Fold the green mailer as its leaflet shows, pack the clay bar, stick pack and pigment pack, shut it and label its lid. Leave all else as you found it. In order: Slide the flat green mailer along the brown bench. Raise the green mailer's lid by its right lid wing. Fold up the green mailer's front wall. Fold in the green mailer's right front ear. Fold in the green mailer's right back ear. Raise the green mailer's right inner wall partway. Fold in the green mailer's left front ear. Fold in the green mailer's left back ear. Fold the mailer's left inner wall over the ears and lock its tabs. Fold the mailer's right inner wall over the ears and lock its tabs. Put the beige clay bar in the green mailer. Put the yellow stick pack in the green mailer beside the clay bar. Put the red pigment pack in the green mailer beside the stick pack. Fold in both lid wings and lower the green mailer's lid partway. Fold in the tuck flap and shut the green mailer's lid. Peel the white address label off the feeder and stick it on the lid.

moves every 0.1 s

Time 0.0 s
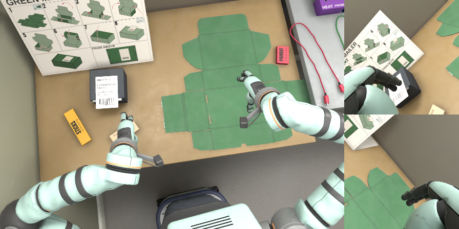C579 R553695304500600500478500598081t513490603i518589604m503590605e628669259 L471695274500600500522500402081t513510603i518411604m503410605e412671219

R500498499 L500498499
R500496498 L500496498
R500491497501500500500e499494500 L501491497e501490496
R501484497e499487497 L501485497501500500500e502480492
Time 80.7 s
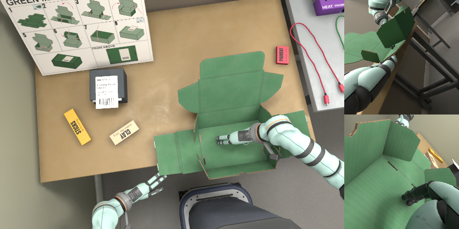C579 R554745274498600500400498497081t513493603i518590604m503590605e636709234 L480755235526594521427534441025t546413562i522379581m504371586e454703145

L509456512500506500500
Rm501498501 L515456518500510499500
L520459524500512499500
L526465528500513499500
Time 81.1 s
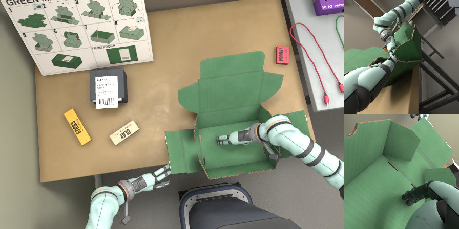C579 R554745274498600500400498498081t513493603i518590604m503590605e636709234 L487736244529594517418534453024t546413562i522380582m504372587e445696155

Rm501498502 L531471529500514499500
L535478529500513500500
Rm501499502 L538485528500511500500m500499498
L538493525500510499500
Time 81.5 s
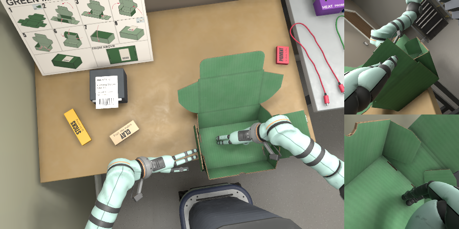C579 R554745274498600500400498498081t514493603i518590604m504590605e636709234 L503729256532594511411534469024t546413562i522380581m504372586e444696176

L536500521500509499500
Rm500499501 L533505515501507500500
L525507507501504500500m499500500
L497499496500498500500e500503493
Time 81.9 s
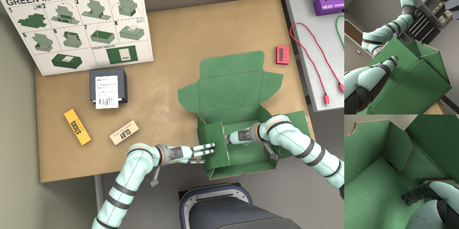C579 R554745274498600500400498498081t514493603i518590604m504590605e636709234 L515731262534594508409535477025t546413562i522380581m504371585e450700189

L468492485500493500500
L456495476500490500500
R501504499 L454503472500488501500
R500498501500499498500 L456511471500486501500m500500501
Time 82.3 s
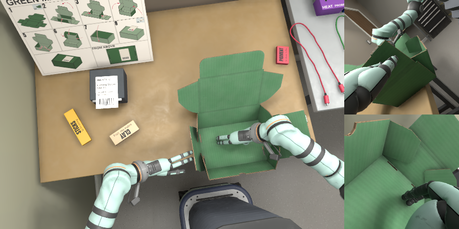C579 R554745274498600500400498497081t514494603i518590604m504590606e636709234 L496730251531594514414534463025t546413562i522380581m503371585e443696172

R499492505502498498500 L459517470500485500500m500499500
R497492514509492499500t499498501 L461520470500484500500m501500500
R496496523516486501500t499497500m500500499e490497506 L463519471499483501500
R495499527517485502500t499497500m500501499 L475509481497484501500
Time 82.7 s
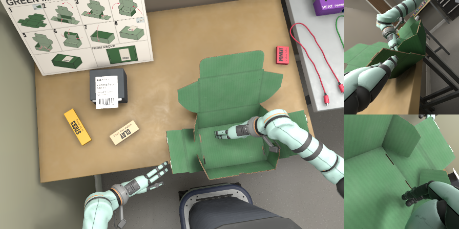C579 R552743282496599516402499482081t513492604i518590604m504589606e633707237 L479739240528594520426534442025t546413562i522380581m504371586e445694150

R494499528515487502500t500497499 L488498492495485500500
R492499529509492502500 L494494498494485499500e498492491
R491500529503497501500t500499500 L496493500493485499500e498492493
R490499528501499500500 L500493500494486499500e497492495
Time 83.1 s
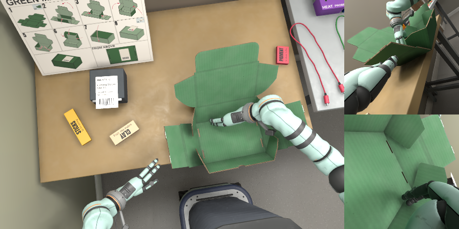C579 R547743296492596526404500472081t513489603i518590604m504590605e626704243 L476737239525595517442529424025t546413562i522380581m504371586e444690144

R490498528501499500500 L504493500495486499500e498494495
R491498527501499500500 L508494500496485498500e500498495
R491498527501499500500 L511494501498485497500
R490498528500499500500 L514494503498485497500
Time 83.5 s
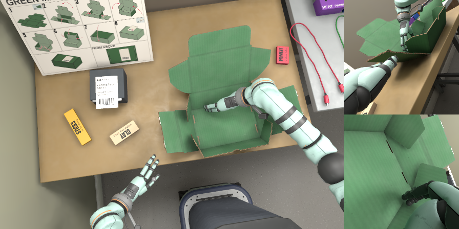C579 R542743308492596526405500470081t513489603i518590604m504590605e614696250 L480735240525595517461526411025t546413562i522380581m504371586e444689142

R491498524499500500500 L515494503497485497500
R498498501492507498500 L514494503497485497500
R506497478485514497500 L514494502498485497500
R510498472483516497500 L515493502498485497500
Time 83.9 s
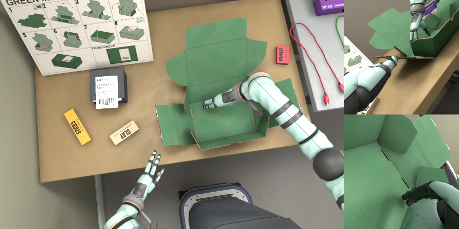C579 R542743306497599511401499483081t513490603i518590604m504590605e610692252 L486733242525595519484523404025t546413562i522380581m504371586e451697140

R509501474485514497500 L515493502497485498500
R506506482491508498500 L514494503497485498500
R503510490 L512495503497486497500
R501507495 L507496502498491498500
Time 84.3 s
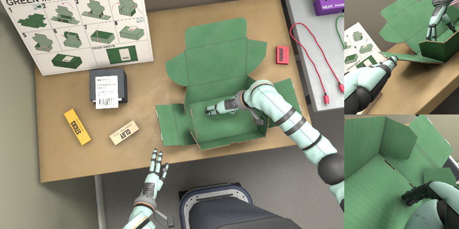C579 R544745300499600500400499493081t513490603i518590604m502590605e614696249 L491730243525595520506519402025t546413562i522380581m504371586e462708141

hold
hold
hold
Lt503501501i500501501
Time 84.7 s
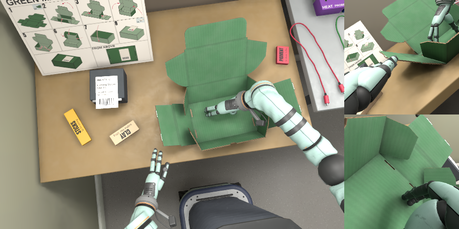C579 R544745300498600500400498494081t513489603i518590604m502590604e615697249 L491730243524595520507519402025t546413562i522380581m504371586e464709142

Lt516516510i499508509m500505506
Rm502499502 Lt518540526i497519517m499518514
Lt500564538i496527520m499525516
Rm503498502 Lt465578534i497520513m500532513
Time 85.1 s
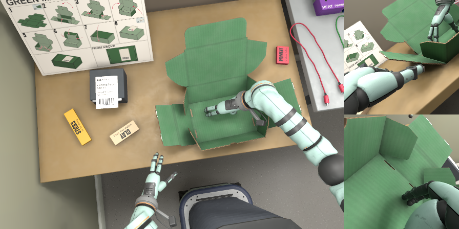C579 R544745300498600500400498494081t513490603i518590604m502590605e615697249 L491730243524595520507519402049t561457592i519400599m503391600e464709142

Lt454563520i498515508m500523507
Lt462536506m500514503
Lt481519498
Lt491509498
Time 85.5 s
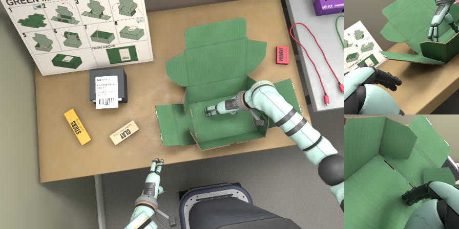C579 R544745300498600500400498494081t513489603i518590604m503590605e615697249 L491730243524595520507519402081t518507605i518411604m503410605e464709142

Rm503498502 L501498509500499499500t494505498
L502496527499496498500
L506494537499494497500
L511493536500493496500
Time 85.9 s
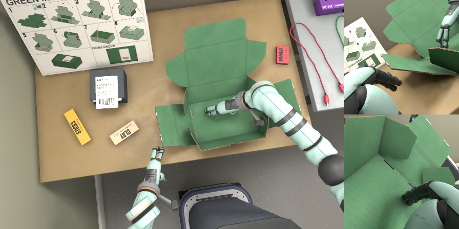C579 R544745300498600500400498494081t513489603i518590604m504590606e615697249 L493729255527594521514517403081t513511603i518411604m503410605e465714153

L519494529502494497500
L527494522505495499500
Rm502497501 L532495517507495500500
L534498514509494498500
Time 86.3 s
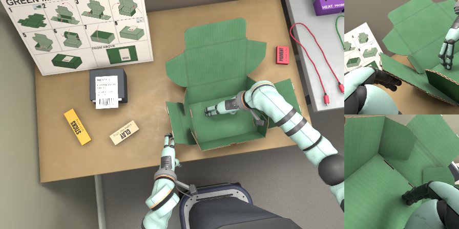C579 R544745300498600500400498494081t513489603i518590604m504590605e615697249 L505727265527591530523525406081t513511603i518411604m503410605e476721164

L533503513513492496500
Rm502497501 L531507514516490494500e538508489
L528507512515489491500e529505490
L523505509512488487500e524503493
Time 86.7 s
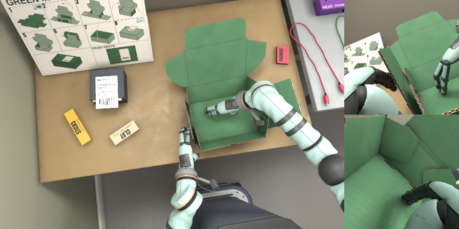C579 R544745300498600500400498494081t513489603i518590604m504590605e615697249 L518730272530579553541540418081t513510603i517411604m503410605e492725161

L515500510509490488500i501500500e516502500
L505496512506495495500e502501509
Rm502496501 L499493513504497500500e493500514
L497492514504498502500e490500516
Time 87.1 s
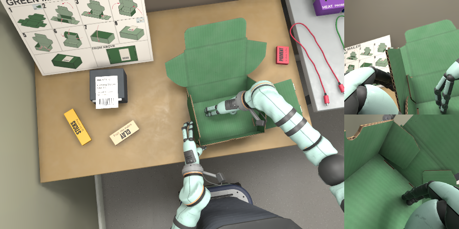C579 R544745300498600500400498494081t513489603i518590604m504590605e615697249 L521728278531572563551543426081t512511603i518411604m503410605e495726164

L498493511504498501500e492499512
hold
Rm502496502 Lt502497501i501500500
hold
Lt502496501
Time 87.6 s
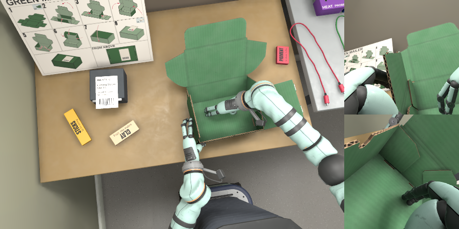C579 R544745300498600500400498494081t513489603i518590604m503590605e615697249 L520727280530570565551546427081t512513602i518411604m503410605e493725167

Rm502495502 L502498500501503505500t502495501
L506496500503508512500
L510495501504512517500t502497501
L511495502502514518500t502499500
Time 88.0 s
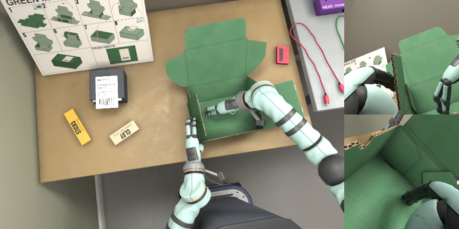C579 R544745300498600500400498494081t513489603i518590604m503590605e615697249 L522726280525572565536555425081t512512601i517410604m503410605e487724169

L511496503499516517500t502501500i501502500
L512498503496516517500t502502499i502503500
L512500504492515517500i503504501
L511502504488514516500i503506502e474482539
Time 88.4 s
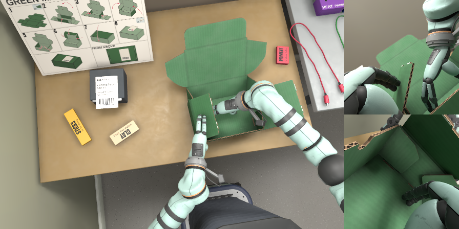C579 R544745300498600500400498494081t513489603i518590604m504589605e615697249 L526726281519581555504556417081t513515600i516411603m503410605e474719180

L508502503489510512500i503508503e482485532
L504501501494505506500t500499501i502509503
Li502509502
Lt499498501i502507502
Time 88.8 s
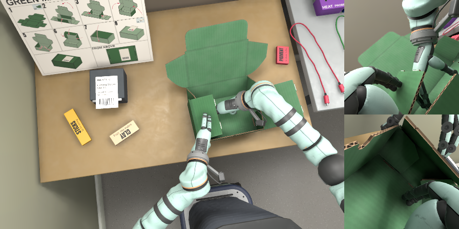C579 R544745300498600500400498494081t513489603i518590604m504589605e615697249 L528726281514588546491547412081t514516600i517415605m503410605e470715188

Rm502497502 L502500500i502507501
R504500499t500505501i500491501m500493500 Li502508502
R508492500t500511501i500485501m500488500 Lt499497501
R515479502500499499500t500512501i500486501 Lt498497501i501509502
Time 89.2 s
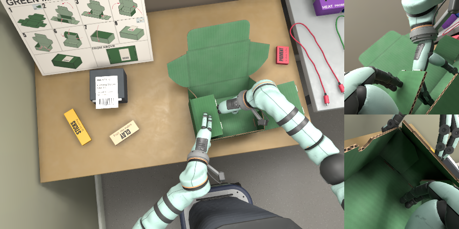C579 R546742300499600500400499493070t513496604i518578605m504581605e616697249 L528726281515588546491547412081t514517599i519416605m503410605e470715188

R524467504501498501500t500513500i500488500m500489500
R529462505505494504500t500512500i500488500m500488500
R527459505510489508500t500512500i500490500m500488500 Lt498497501
R527463508513486511500t500506500i500495500m500495500 Lt498497501
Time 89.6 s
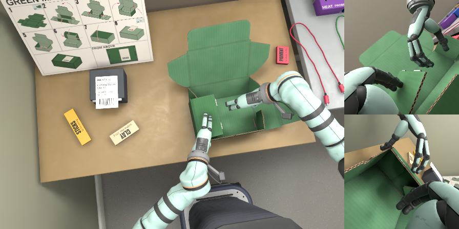C579 R557726303490599510402492481043t513510605i518565605m504568605e628695250 L528726281515588546491547412081t513517599i518416606m503410605e470715188

R531472513514486512500t500504500i500498500m500495500 Lt498497501
R536483518514486513500t500503500i500499500 Li500509501
R538492523514485512500i500497500m500498500
R532503523512487511500t500510499i500493499m500497499 Li499510502
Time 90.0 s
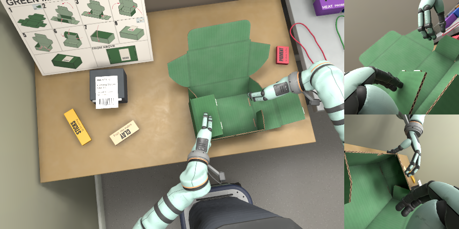C579 R572720312467591526412480458037t513514605i518563605m504565605e637694249 L528726281515588546491547412081t512517599i518417605m503410605e470715188

R520514519509491508500t500501500i500499500m500499500 Lt498497501i499509502
R507520514506495504500i500502500
R496520509503498501500
R493514505
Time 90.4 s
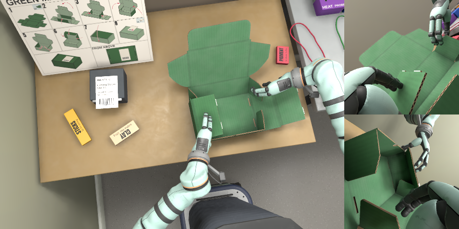C579 R574728318459587529416478450036t513515604i518563605m504564605e633693251 L528726281515588546491548413081t512517599i517418606m503410605e470715188

R496506501 Li500508501
R499500499500500500500
hold
hold
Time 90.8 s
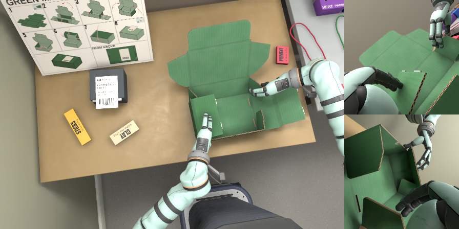C579 R574729319459587529416478450036t513515604i518563605m504564605e631693251 L528726281515588546491547412081t511516599i517418606m503410605e470715188

R503498498500501500500t500505500i500495500m500495500 Lt499498501
R505499497500502500500 Lt500498501i501509501
R504499498t500505500i500495500m500495500 Li501509502
Rt500504500i500495500m500495500 Li500510502
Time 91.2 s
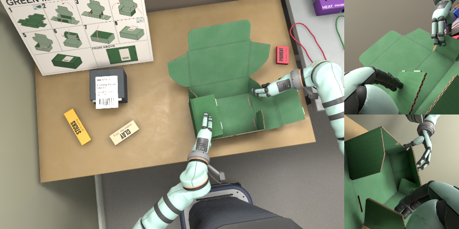C579 R575729318460587530416478451026t513519605i518558605m504559605e633694250 L528726281515588546491547412081t512517599i518418606m503410605e470715188

Rt500504500i500495500m500495500
Rt500504500i500495500m500495500 Li500508501
Rt500505500i500495500m500495500 Li500507501
Rt500504500i500495500m500495500
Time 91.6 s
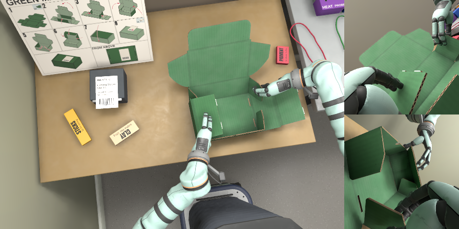C579 R575729318460587530416478451016t513524605i518552605m504552605e633694250 L528726281515588546491548413081t512517599i518418606m503410605e470715188

Rt500504500i500495500m500495500
Rt500505500i500495500m500495500
Rt500505500i500495500m500495500 Li500507501
Rt499505500i500494500m500494500
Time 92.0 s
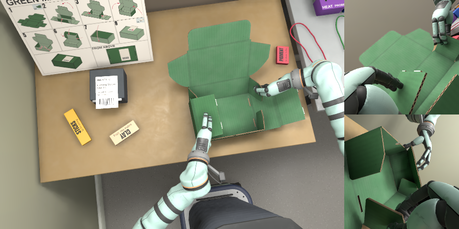C579 R575729318460587530416478451005t513529605i518547606m504547606e633694250 L528726281515588546491547412081t512516599i517418606m503410605e470715188

Rt499505500i500494500m500494500
R500499498500500499500t500505500
R498499492497502492500t500504499i500497499m500499499
R496501485493505484500t501510496i499494497m500497497
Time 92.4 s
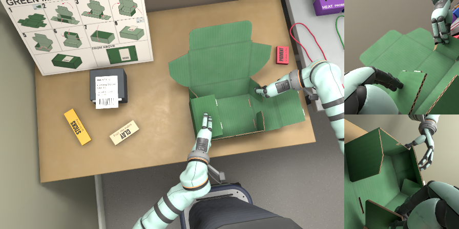C579 R575729316468591528413484454000t512531605i518543606m504543606e634694250 L528726281515588546491547412081t511517599i518418606m503410605e470715188

R494503483490507482500t503516493i499491496m500496497
R494505484489509484500t503517493i499490496 Lt501498501
R495508485487511487500i499489495m500496498
R496510487486511490500
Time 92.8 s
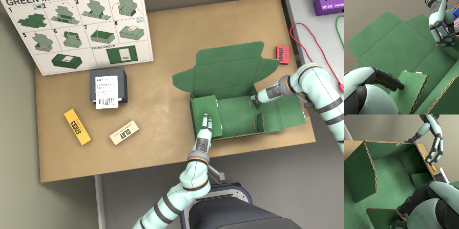C579 R573732309493599514405498469000t512533604i516543605m504543605e635693251 L528726281515588546490547412081t512516599i518420606m503410605e470715188

R497507492491507494500m500495498 Lt501498501i500504501
hold
hold
Li500503500
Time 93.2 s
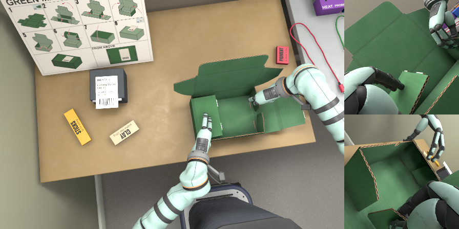C579 R573733307497600509404500473000t512533604i515543605m503543605e634692251 L528726281515588545490547412081t512516599i518421607m503410605e470715188

L501500500499500501500i500502500
R501503500 L501502501493502501500
R501505500 L501505503486504502500i500503501
L501506504483503502500
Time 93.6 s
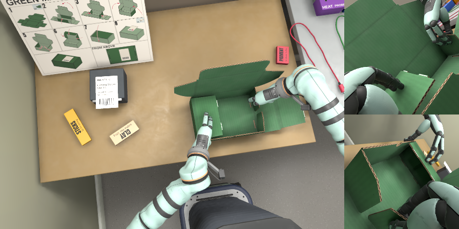C579 R573734307497600509404500473000t513533604i515543605m503543605e634693251 L529728282514594533486534407081t513515600i518420606m503410605e469713193

L501505504483502500500i500503501
L500505503483501500500i500501500
L500505502484500500500i500499499
L501503501490500500500i500492498
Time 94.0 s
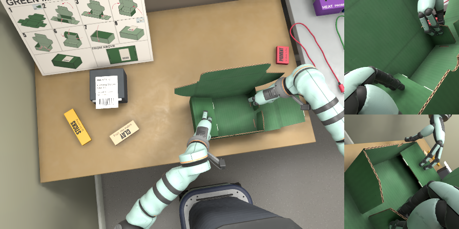C579 R573734307497600509404500473000t512533604i515543605m503543605e634693251 L529731282515598510486512402081t513515599i518421606m504408604e470710202

L500501500496500500500i500490498
Rt501515494 Li500492498m500503501
Li500496499m500504501
L500500499499501500500
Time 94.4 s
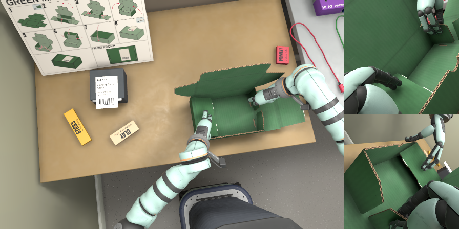C579 R573734307497600509404500473000t512533604i515543605m503543605e634693251 L529731282515599508485510402081t513515599i518411604m504408604e470709203

L499498496496510502500m499505502
L497496494492519505500
L495495497491523507500t500497503m499506502
L494496501493524507500t500496503m499506501
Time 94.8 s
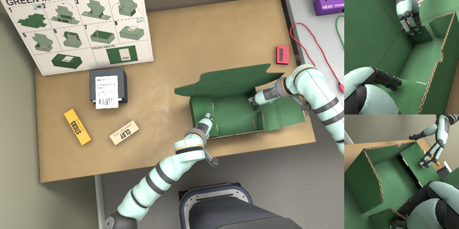C579 R573734307497600509404500473000t512533604i515543605m503543605e634693251 L527730281507600495457498410081t513513602i518411604m504410606e465703209

L494498503497524506500
L494499505501525504500
L494500507503526503500
L494501509504525502500
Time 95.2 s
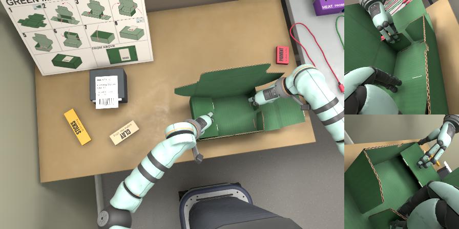C579 R573734307497600509404500473000t512533604i515543605m503543605e634693251 L524730284498600496426496433081t513511603i518411604m503413606e462696214

L495501511504525499500
L495502512503526497500m499500500
L496502513502526497500m500499500
L497502513502524497500
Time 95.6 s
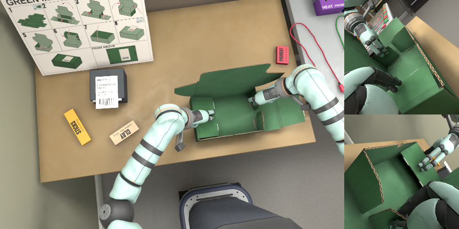C579 R573734307497600509404500473000t512533604i515543605m503543605e634693251 L522731289502600500406502466081t513511603i518411604m503413606e464693219

L498501508502514498500m500498500
Rt500516494i501488495m500496499 L500500502501505500500m500498499
L500499499
hold
